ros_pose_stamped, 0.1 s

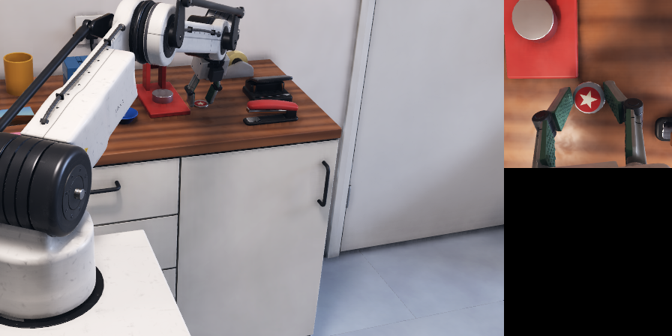R 880 -515 51, 35 6 -93, 17 -99 0, 41. Camera -1024 98 942, 82 -33 -48, -34 -94 7
pose: {position: {x: 0.8803, y: -0.5147, z: 0.0510}, orientation: {x: -0.980, y: -0.082, z: -0.181, w: 0.014}}
gripper: {position: 0.0411}

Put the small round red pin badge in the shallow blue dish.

pose: {position: {x: 0.8803, y: -0.5147, z: 0.0580}, orientation: {x: -0.980, y: -0.083, z: -0.181, w: 0.014}}
gripper: {position: 0.0349}
